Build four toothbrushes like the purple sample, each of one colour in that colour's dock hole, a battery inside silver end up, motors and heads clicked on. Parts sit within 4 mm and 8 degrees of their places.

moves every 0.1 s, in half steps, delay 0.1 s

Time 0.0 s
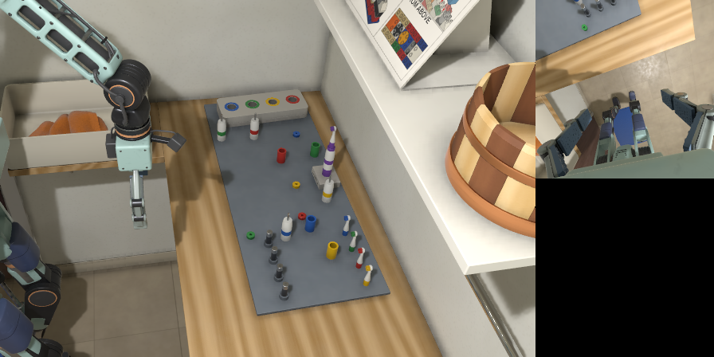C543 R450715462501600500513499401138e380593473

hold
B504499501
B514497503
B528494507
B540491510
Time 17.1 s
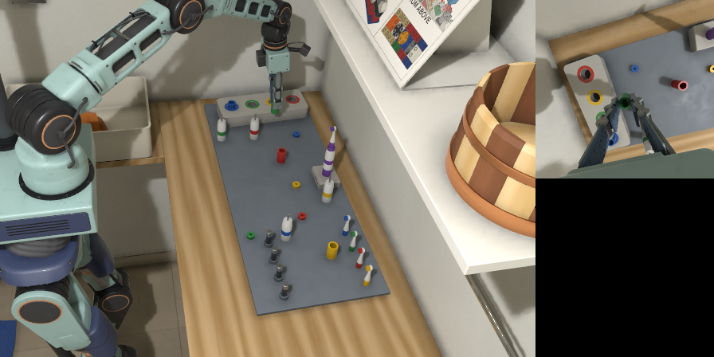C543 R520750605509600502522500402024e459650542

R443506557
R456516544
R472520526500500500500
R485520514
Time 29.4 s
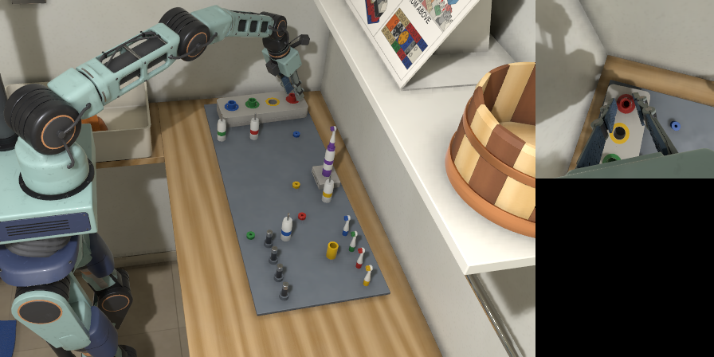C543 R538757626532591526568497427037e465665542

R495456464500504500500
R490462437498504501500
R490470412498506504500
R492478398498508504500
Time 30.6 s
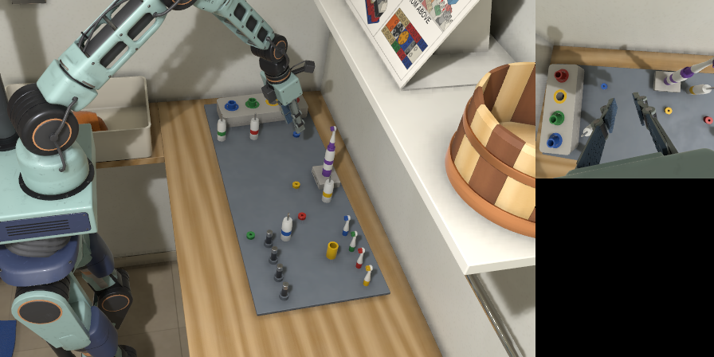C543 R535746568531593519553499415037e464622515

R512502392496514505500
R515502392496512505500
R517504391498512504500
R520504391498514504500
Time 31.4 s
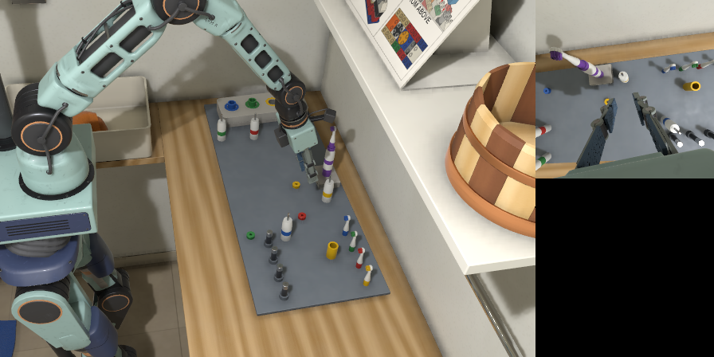C543 R543747518528595510534500406037e469616488

R532512394498512504500
R535512397500510503500e521518438
R537518401498508501500e522524437
R539522404498508501500
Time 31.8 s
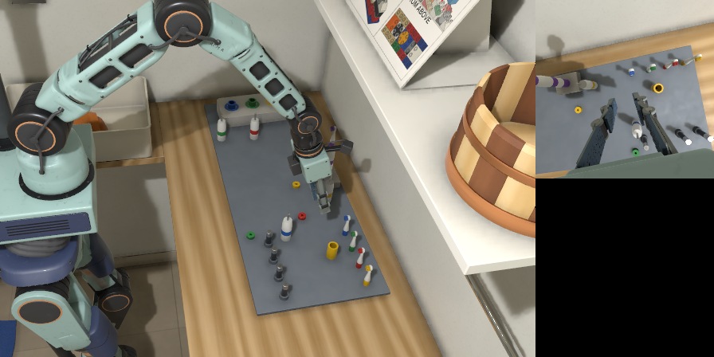C543 R549750498527596508527500404037e472618478

R535528417498508501500
R530532437498506501500
R519532463
R511526481500502500500
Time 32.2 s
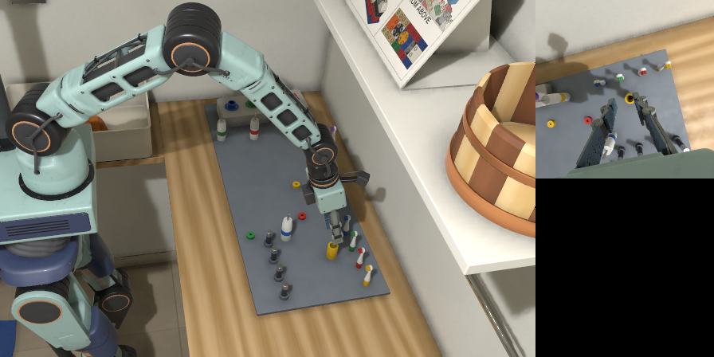C543 R556756481526596506523500403037e477625467

R502516493
hold
R498502501
hold
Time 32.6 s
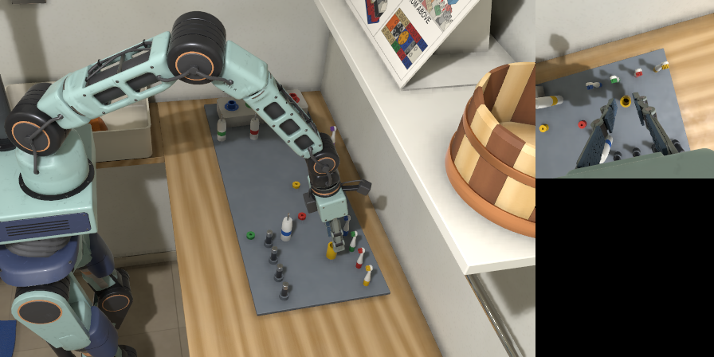C543 R557759480526596506522500403037e479628466

hold
R500508500
R498516501
R498524501
R500526500
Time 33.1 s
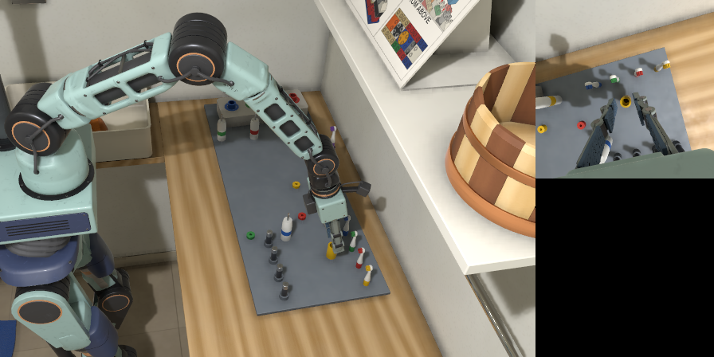C543 R557762480526596506522500403037e480630466

R502520499
R500510500
hold
hold
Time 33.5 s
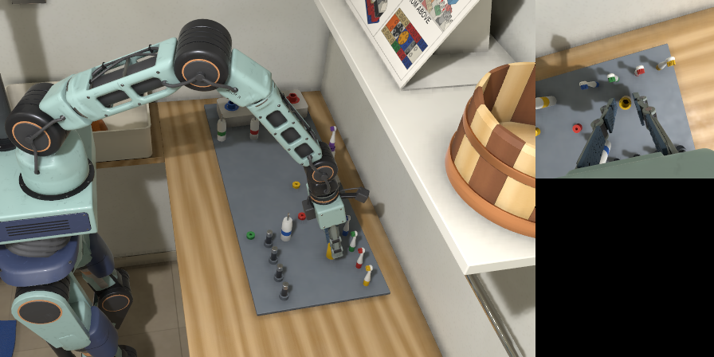C543 R557765480526596506522500403037e482632467

R500500500499500498481
hold
hold
hold
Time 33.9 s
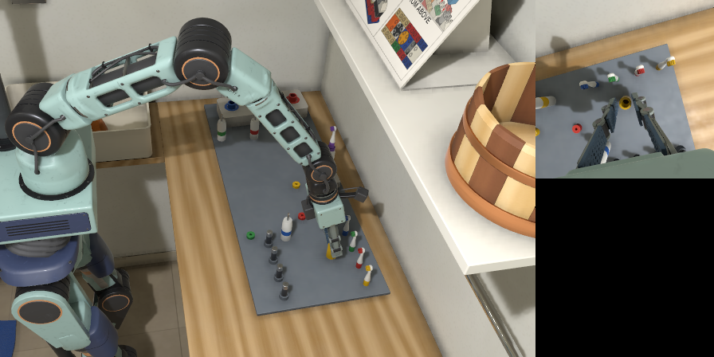C543 R557765480527596505522499402024e481632467

hold
hold
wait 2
R500490500
R499478506
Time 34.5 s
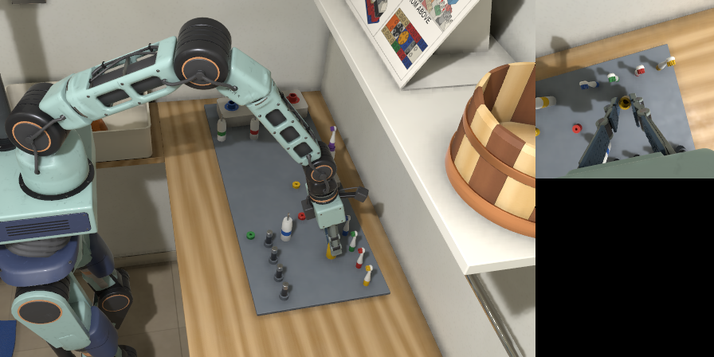C543 R557765480526596505522499403024e481631467

R496466521
R491462540500498500500
R483462566500496500500
R476468587
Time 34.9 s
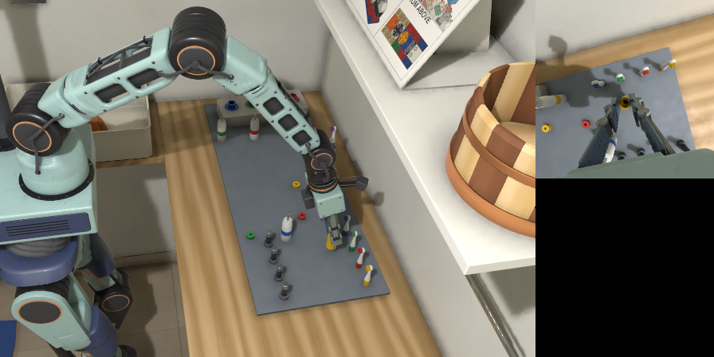C543 R556758486527596506523499403024e478625472

R474474601498496501500
R472478605498494501500
R474482606500494500500
R475484605500494500500
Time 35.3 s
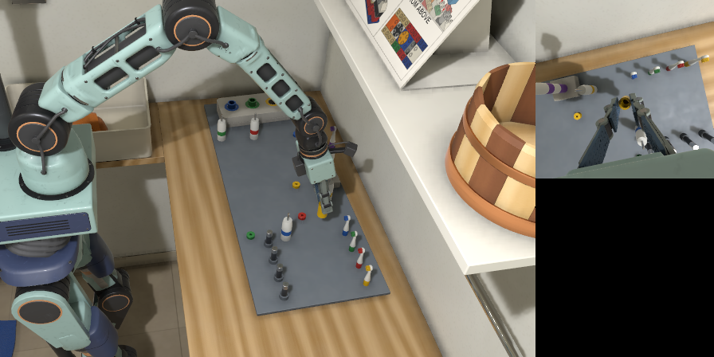C543 R551752506526596506526499404024e475622483

R474486606501494502500
R474486606501494502500
R474486606502494499500
R472488608502494499500
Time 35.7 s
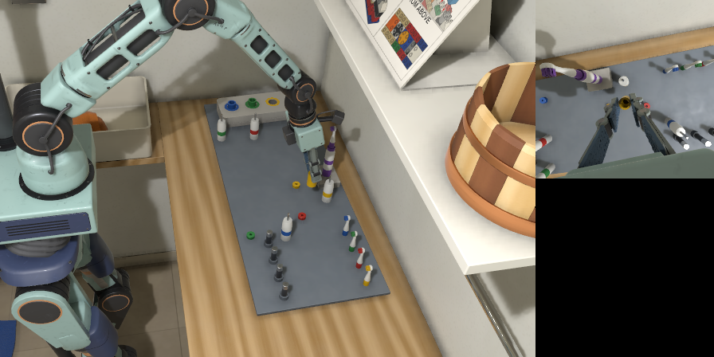C543 R545749532525596508531499405024e470620500

R472490608500494500500
R472490608500492500500
R474492606500492500500
R474492606502494499500
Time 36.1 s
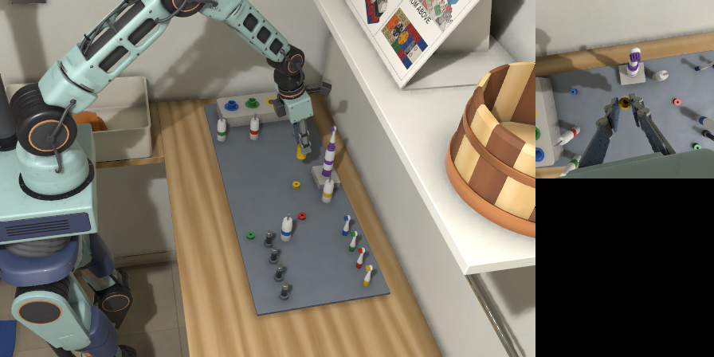C543 R540747553526596509535499406024e467622510

R474494606502494499500
R472494608503492500500
R472496608501492502500
R472498608500494500500
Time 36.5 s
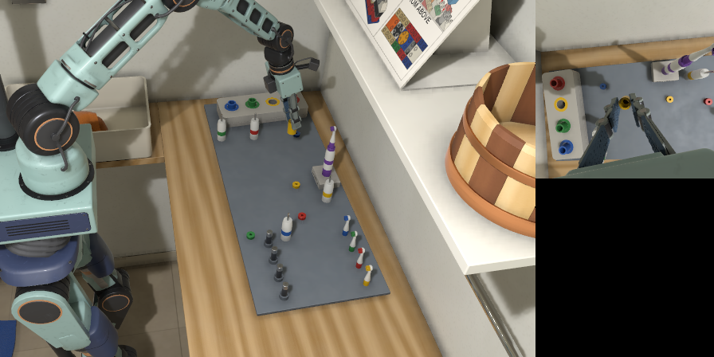C543 R533745579525596511541500409024e463629524

R474502606502494499500
R474504606502494499500
R474508606
R474514604502496499500
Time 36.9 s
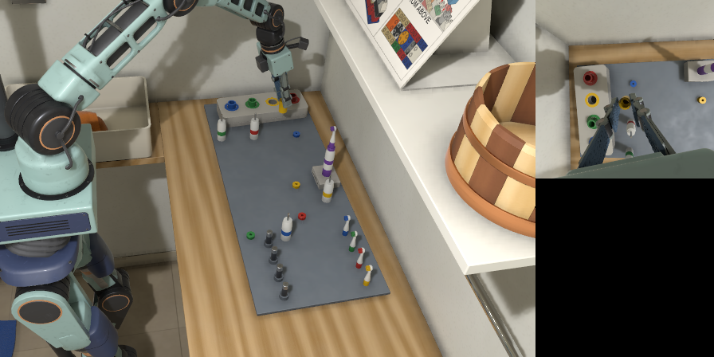C543 R528745600524596511544500410024e461636533

R477524591
R484530571502496499500
R490532543
R496526521
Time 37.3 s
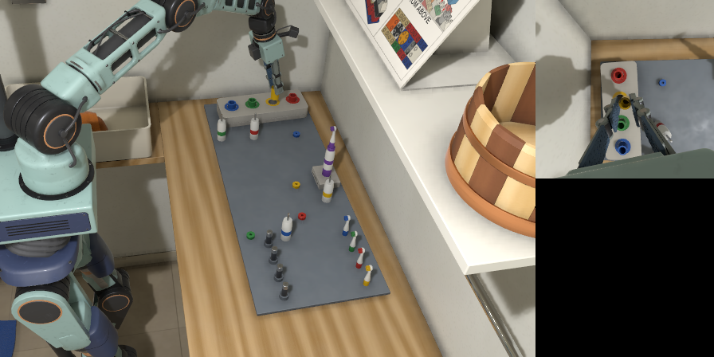C543 R523751621524596512546499411024e458655545

R499516508
R500508503
hold
hold
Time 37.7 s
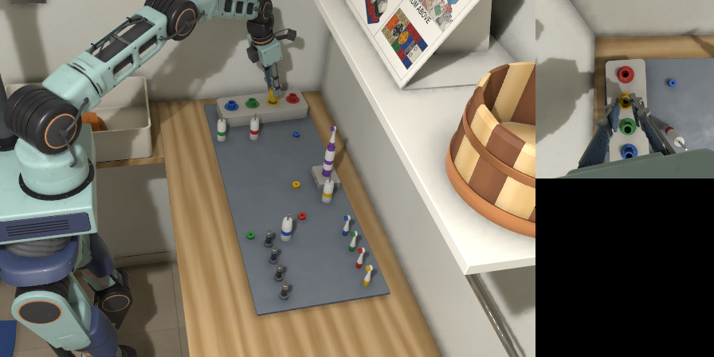C543 R523754622524596513547500412024e458657546

hold
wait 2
R500502500501500502500
R499502498
R500506497501500502500
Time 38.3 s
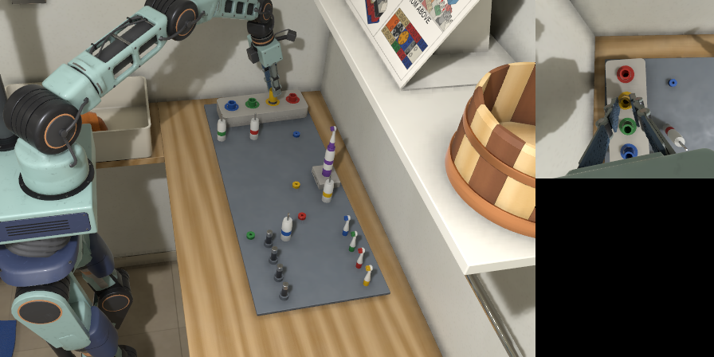C543 R523754622524596513547501412024e458657546

R499508498501500502500
R500510500
R502510499
R502510499
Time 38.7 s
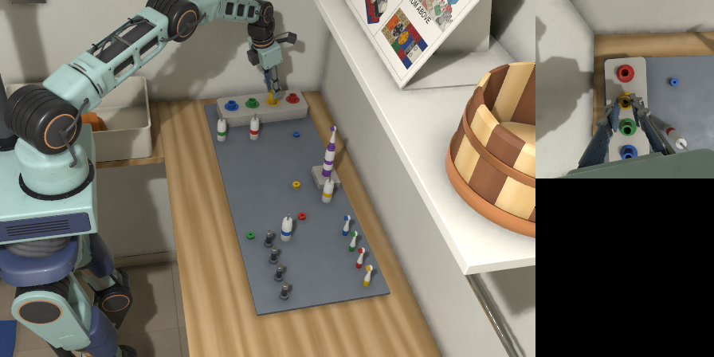C543 R523756622523596514547501412024e459658546

R500510500
R500510500
R500510500
R500510500
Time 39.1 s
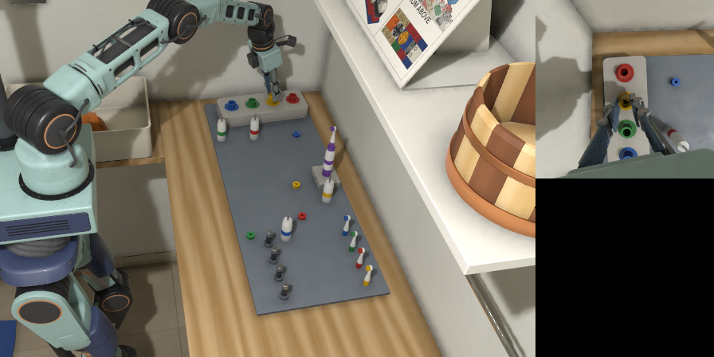C543 R523758622523596514547501412024e459659546

R500510500
R500510500
R500510500
R500508500
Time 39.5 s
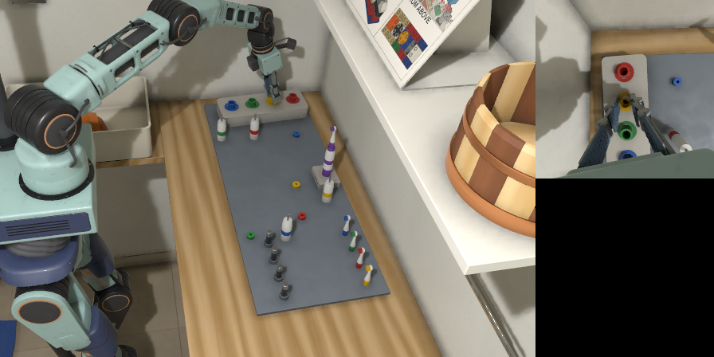C543 R523760622523596514547501412024e459661546

R500506500
hold
R500502500
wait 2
R500502500500500500513
hold
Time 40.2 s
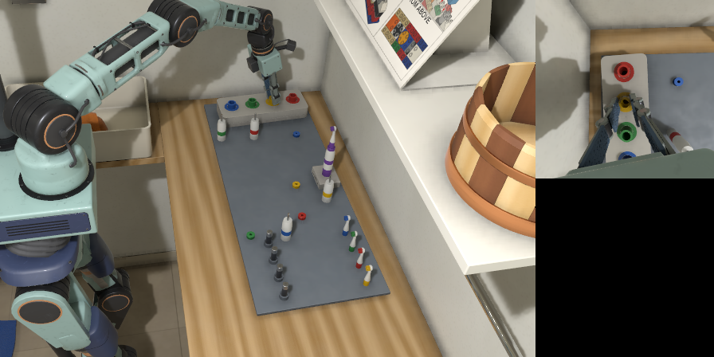C543 R523761622523596514547501412024e459661546

hold
hold
R500500500
hold
R500494500
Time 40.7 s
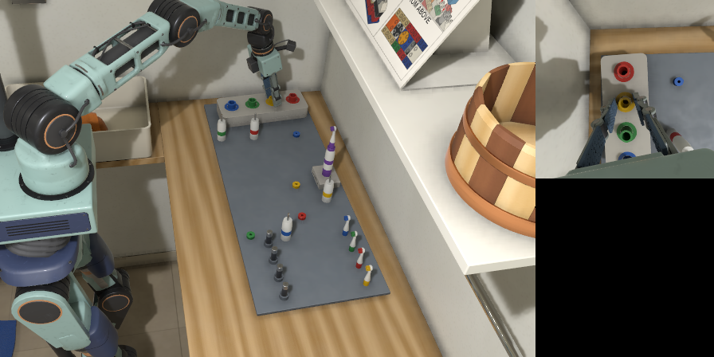C543 R523762622523596514547501412037e459662546

R500484500
R500470497
R499458493
R500456477498502501500
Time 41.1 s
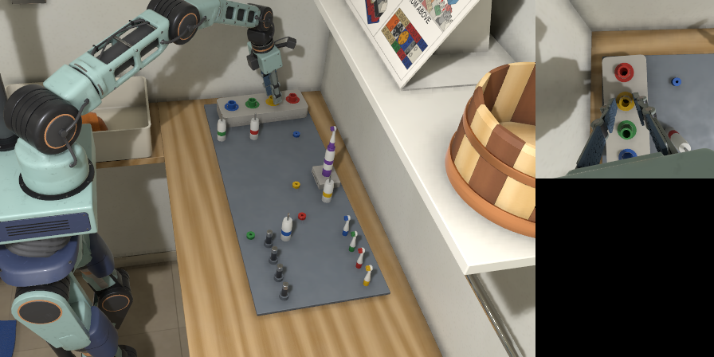C543 R523757622523596514547501412037e459657545

R501458452500502503500e511432469
R501466426498504504500e511418451
R499472404498504504500
R496480397496504505496
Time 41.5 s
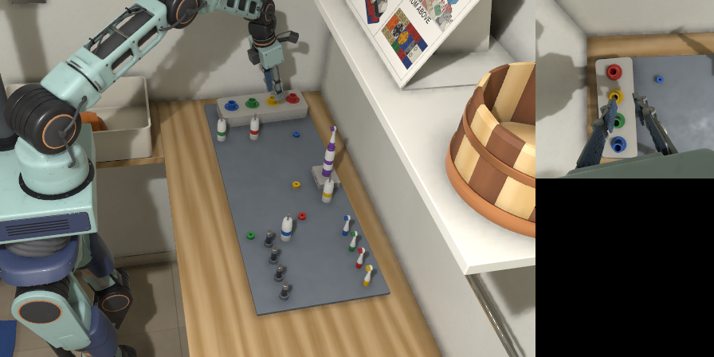C543 R523749612522597513545502411037e460644539

R498484393496506505500
R500490392498506507493
R498494393496506508500
R498494390495506506496
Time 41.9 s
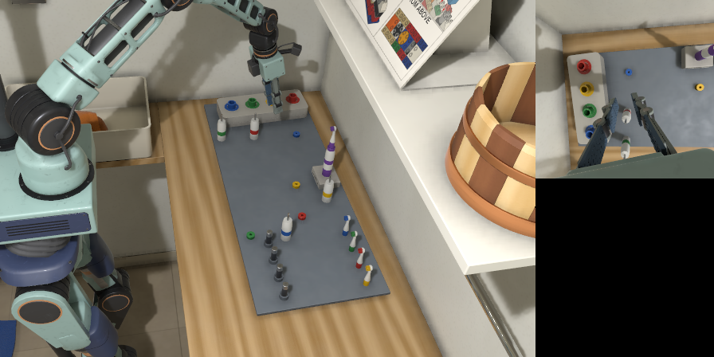C543 R522746589519597511542502409030e461628527

R498496393495506506500
R498498393496508508500
R498498393496508508500
R498498393496506508500
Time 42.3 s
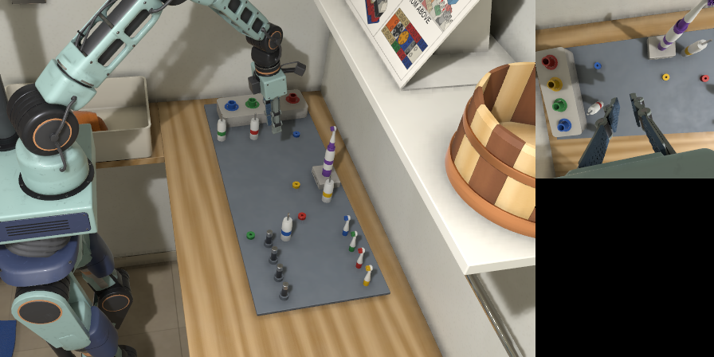C543 R521745565515599508537502407026e462619514

R498500393496506508500
R498502393496508508500
R498504393495508506500
R498504390495508506500
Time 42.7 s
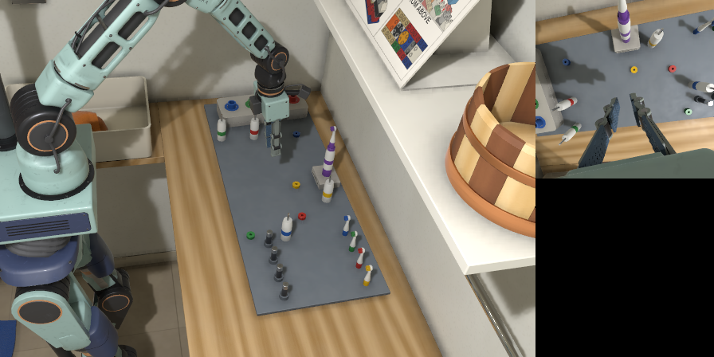C543 R520745541510599506532502405026e462614502

R498506393495506506500
R500506392496506508500
R498510393498506507500
R498514393496506505500
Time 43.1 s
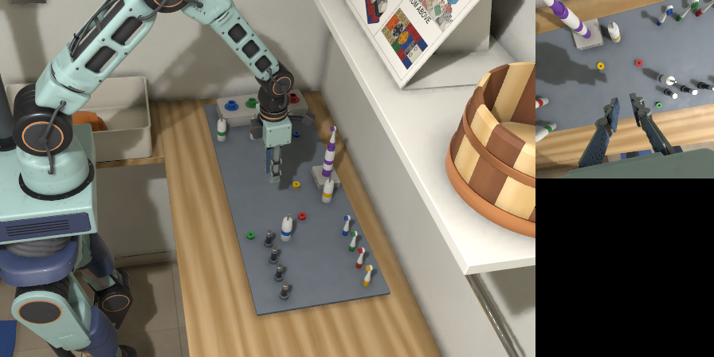C543 R520746518505600502527501404026e463611491

R498518393496504505500
R499524404498504504500
R497532421497504502500
R498534446
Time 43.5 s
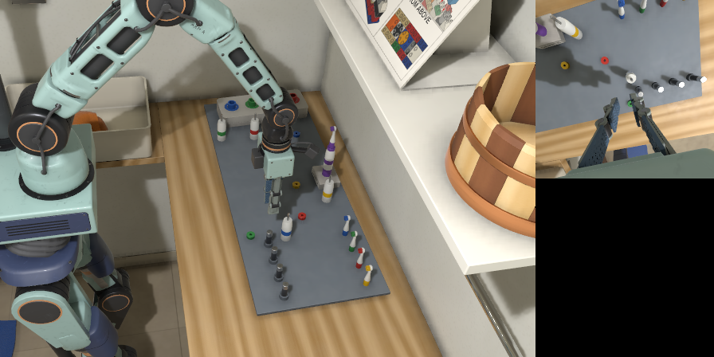C543 R519751493502600501523501403026e466612479

R501530472498502501500
R500520490
R502510499
hold
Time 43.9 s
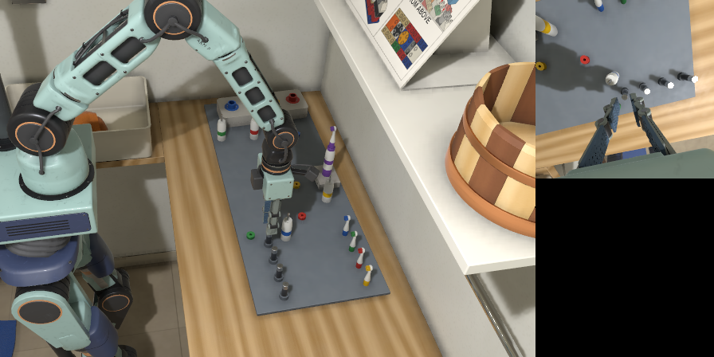C543 R519757487501600500522500402026e469615477

hold
hold
R500508500
R500518500498500501500
R501526502
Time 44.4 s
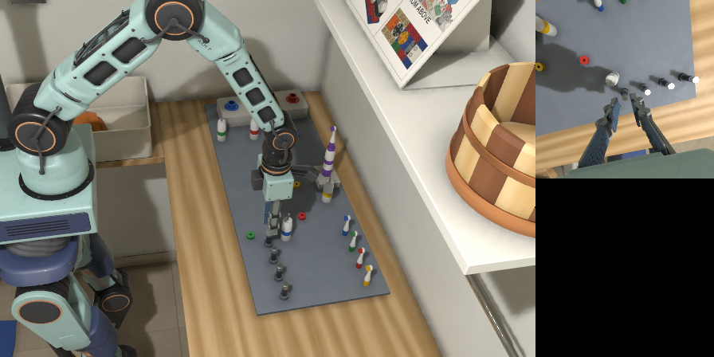C543 R519758487501600500522500402026e470616478

R501528502
R500520500
R500508500
hold
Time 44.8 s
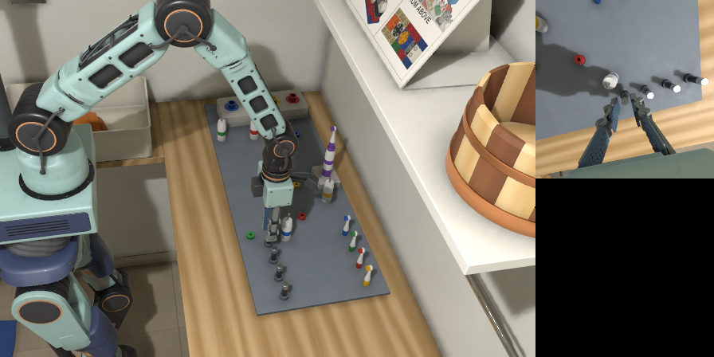C543 R519763487500600499522499402026e473619479

R500500500500498500483
R500500500
hold
hold
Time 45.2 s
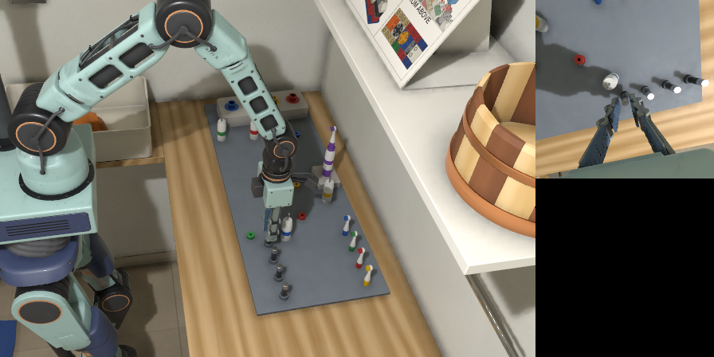C543 R519763487500600499523499403018e473619478

hold
hold
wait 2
R500492500
R500480500
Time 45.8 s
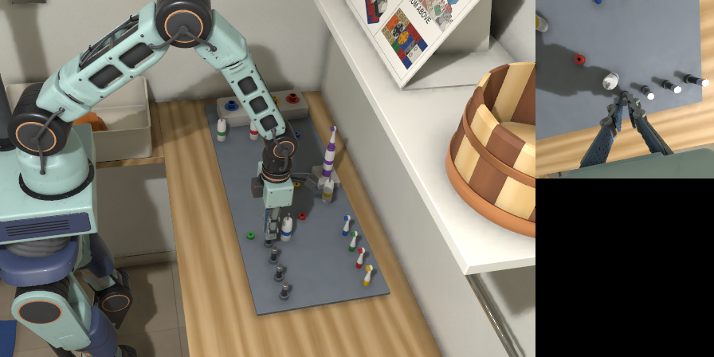C543 R519763487500600499523499403013e473619478

R499466506
R497456512
R491456535
R487460555
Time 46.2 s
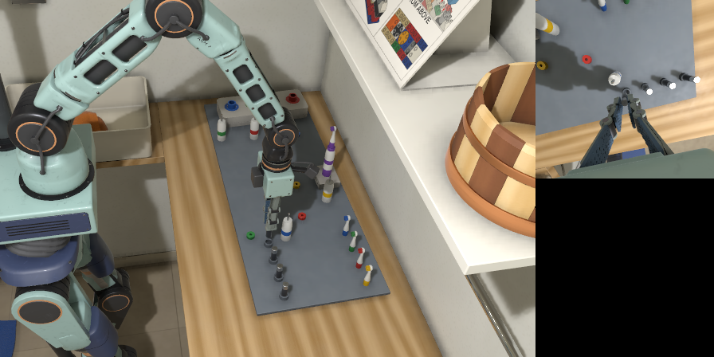C543 R519755489501600499523499403013e469615479

R484466578
R480470591e479486539
R477476598
R476478600
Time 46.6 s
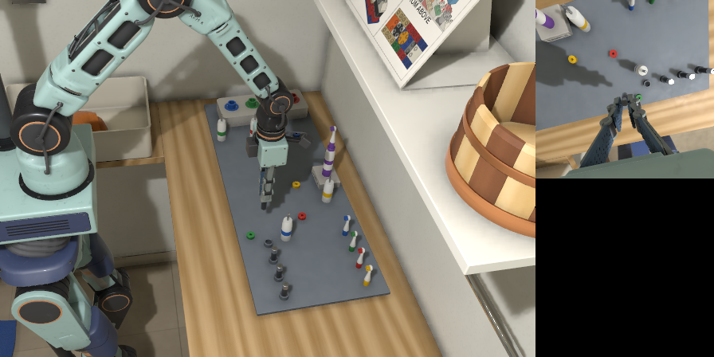C543 R515748507500600499523499403013e463610486

R477482601
R477484601
R477486601
R477486601
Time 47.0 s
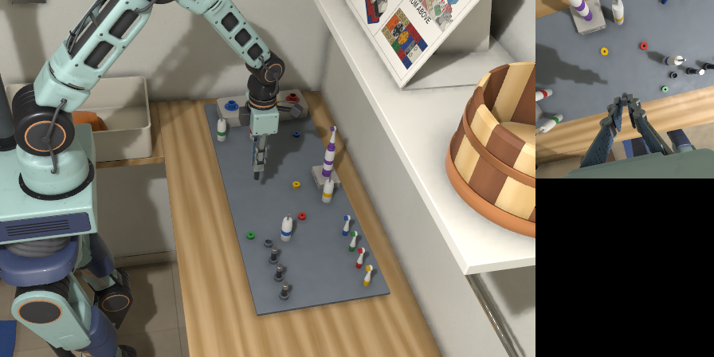C543 R509743532500600499523499403013e459610500

R476486600
R476486600
R477490601
R477490601
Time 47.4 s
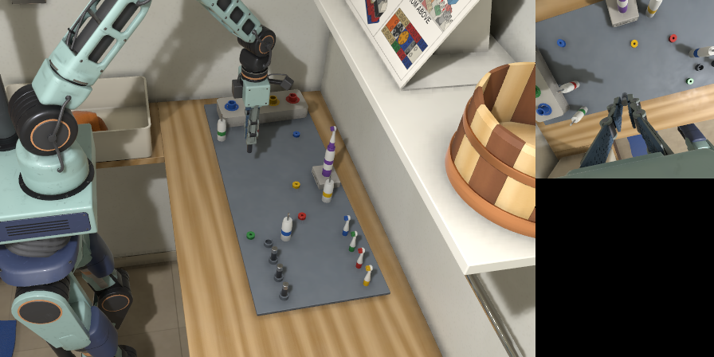C543 R504741554500600499523499403013e456612510

R477490601
R475492602
R477494601
R477496601
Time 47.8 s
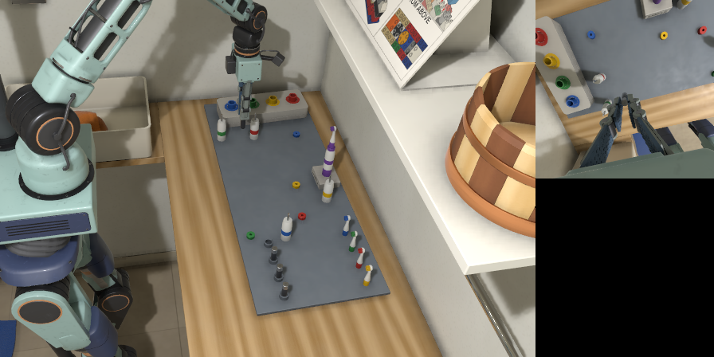C543 R499739577500600499523499403013e455618522

R477500601
R477504601
R477508601
R478514596
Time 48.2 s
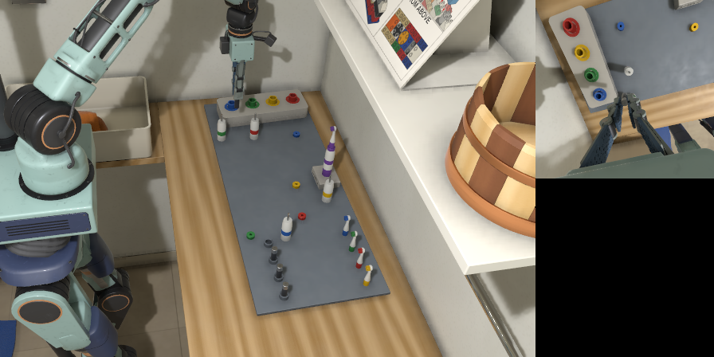C543 R495739596500600499523499403013e453626531

R481524580
R486530561
R493530536
R497526515
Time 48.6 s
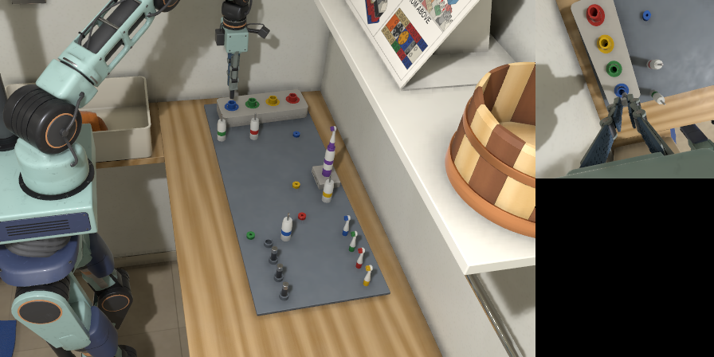C543 R492745613500600499523499403013e452641543

R498516504
R498508501
R500504500
hold
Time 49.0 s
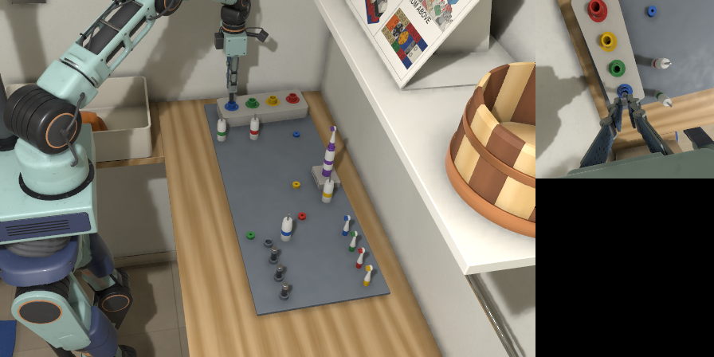C543 R491748614500600500523500403013e452642544

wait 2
R500500500
R502504499
R503508500
R503510500
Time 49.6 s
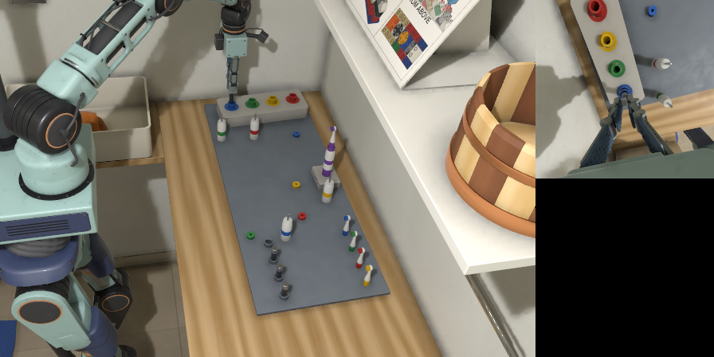C543 R492749614500600500523500403013e452643544

R500510500
R500512500
R500512500
R500512500
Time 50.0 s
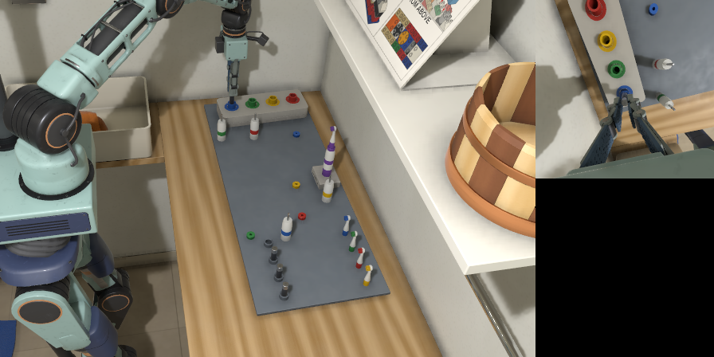C543 R492751614500600500523500403013e453643544

R500510500
R500510500
R500510500
R500510500
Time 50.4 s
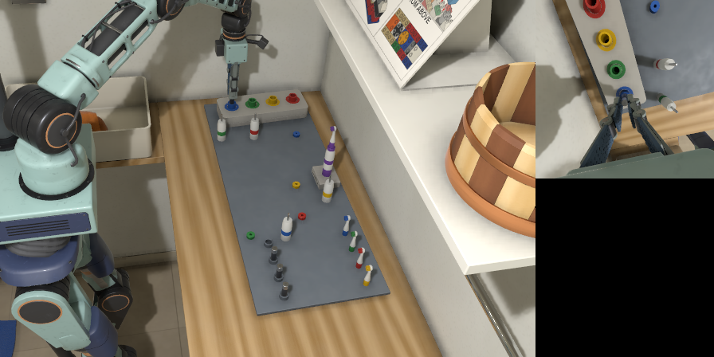C543 R492753614500600500523500403013e453645545

R500510500
R500512500
R500512500
R500512500
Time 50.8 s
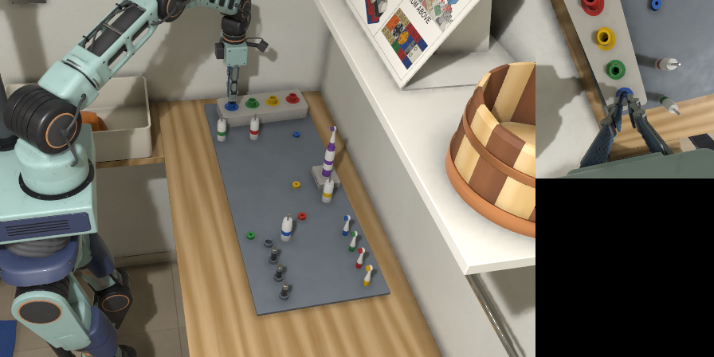C543 R492756614500600500523500403013e453647545

R500510500
R500510500
R500508500
R500506500
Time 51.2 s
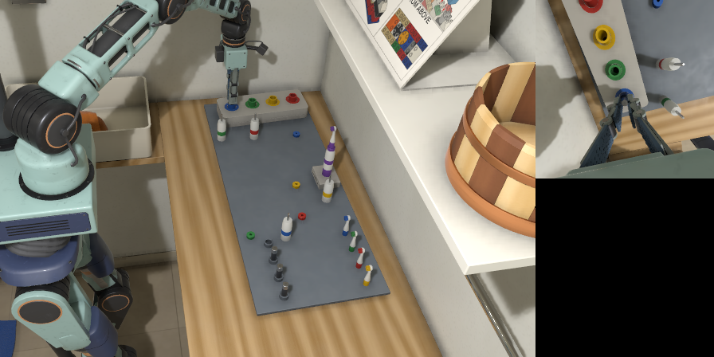C543 R492758614500600500523500403013e453648546

hold
R499502498
hold
hold
